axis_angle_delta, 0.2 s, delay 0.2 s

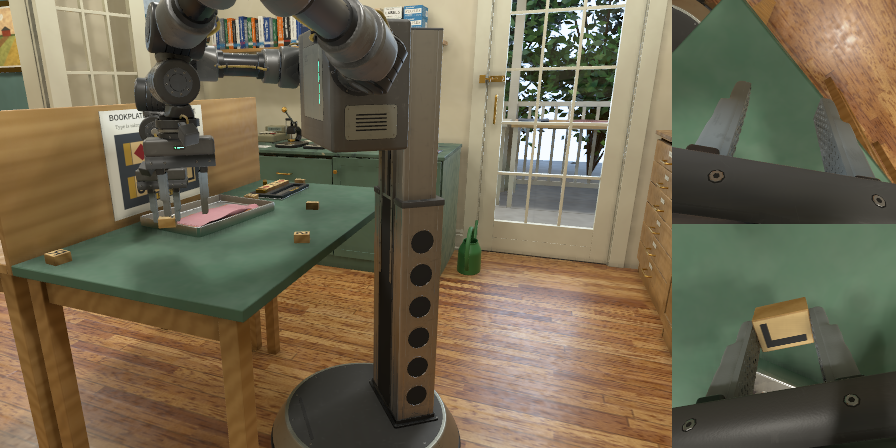R 499 -28 80, 1 0 -100, 100 -5 1, 39. L 431 320 182, 0 0 -100, 100 1 0, 51. Base. Camera 379 1164 384, -24 -93 -28, -97 25 -1

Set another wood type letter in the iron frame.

right position: 0.0 0.0 0.0; rotation: 0.08 0.36 -0.93 0.1; gripper: 3.6
left position: 0.0 0.0 0.0
base: 0.0 0.0 -3.4
